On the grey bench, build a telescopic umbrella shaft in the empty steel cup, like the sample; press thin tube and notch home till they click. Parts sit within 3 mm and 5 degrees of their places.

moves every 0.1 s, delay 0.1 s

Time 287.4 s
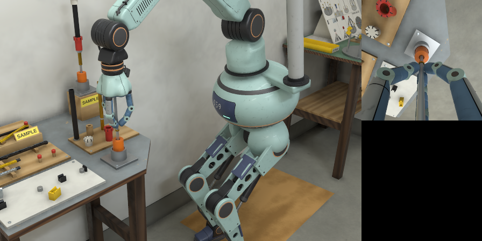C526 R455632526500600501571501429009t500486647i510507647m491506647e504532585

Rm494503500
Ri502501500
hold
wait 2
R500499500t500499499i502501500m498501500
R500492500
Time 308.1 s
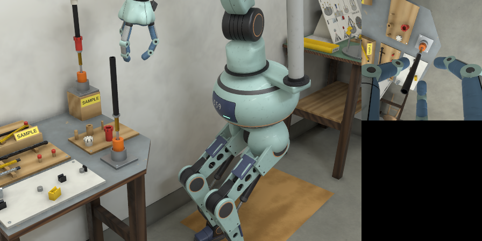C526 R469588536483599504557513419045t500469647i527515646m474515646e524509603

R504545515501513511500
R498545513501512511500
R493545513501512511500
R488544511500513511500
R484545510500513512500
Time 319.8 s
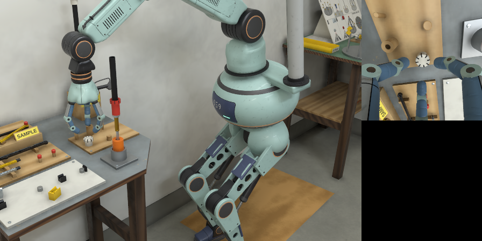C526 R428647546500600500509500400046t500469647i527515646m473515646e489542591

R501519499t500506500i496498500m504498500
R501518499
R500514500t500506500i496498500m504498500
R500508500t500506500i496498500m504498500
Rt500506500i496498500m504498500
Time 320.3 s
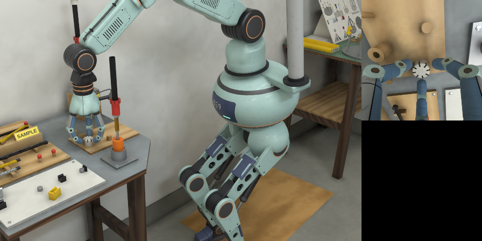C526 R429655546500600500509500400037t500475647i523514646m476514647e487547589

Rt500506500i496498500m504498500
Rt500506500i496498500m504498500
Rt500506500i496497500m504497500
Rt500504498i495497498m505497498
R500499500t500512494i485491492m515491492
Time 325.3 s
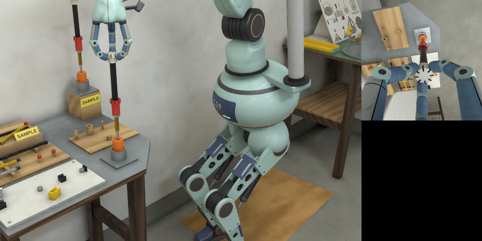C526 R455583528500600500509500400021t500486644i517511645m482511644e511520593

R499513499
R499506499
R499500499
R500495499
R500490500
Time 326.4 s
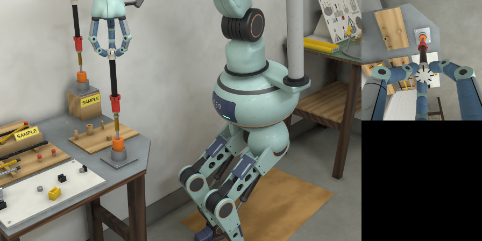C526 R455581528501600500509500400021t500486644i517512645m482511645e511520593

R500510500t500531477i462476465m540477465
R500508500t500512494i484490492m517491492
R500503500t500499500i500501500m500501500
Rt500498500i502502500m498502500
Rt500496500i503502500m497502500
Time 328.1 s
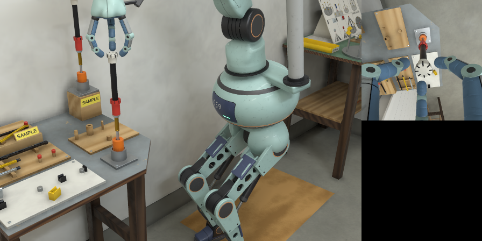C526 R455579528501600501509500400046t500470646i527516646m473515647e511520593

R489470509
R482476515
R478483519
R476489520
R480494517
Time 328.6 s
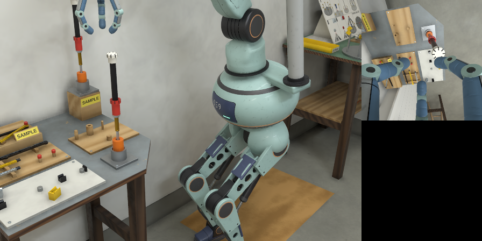C526 R447566535501600500509500400046t500470646i527516646m473515647e508522593

R486497512
R492498506
hold
R500500500
hold
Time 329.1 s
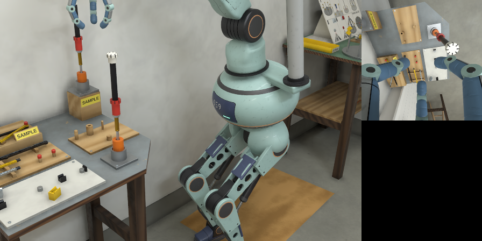C526 R442565540501600501509500400046t500470646i527516646m473515647e504524595

hold
hold
hold
hold
hold
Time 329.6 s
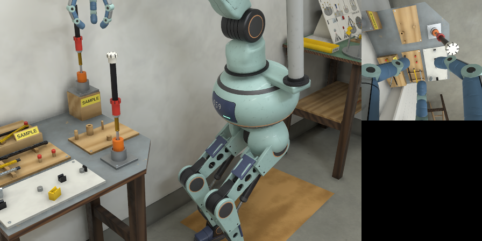C526 R442564540501600501509501400046t500470646i527516646m473515647e504524595

hold
hold
hold
hold
hold
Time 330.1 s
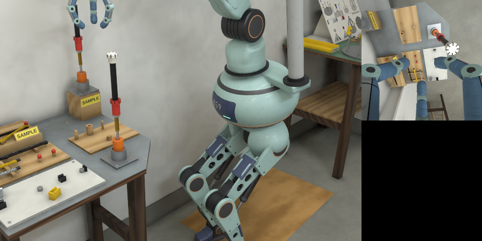C526 R442564540501600501509501400046t500470646i527516646m473515647e504524595

done
